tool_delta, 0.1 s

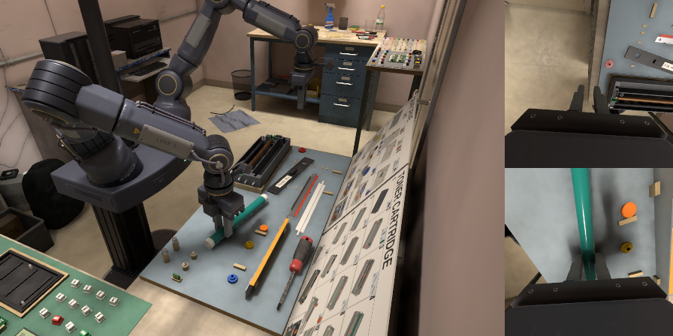R -86 597 621, 0 100 0, 78 0 -63, 23. L 165 470 1114, 0 100 -1, -41 -1 -91, 18. Base. Camera 636, -1 55 83, 100 2 0

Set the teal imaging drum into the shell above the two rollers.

R504497480500500500493 L500500500 B500500500
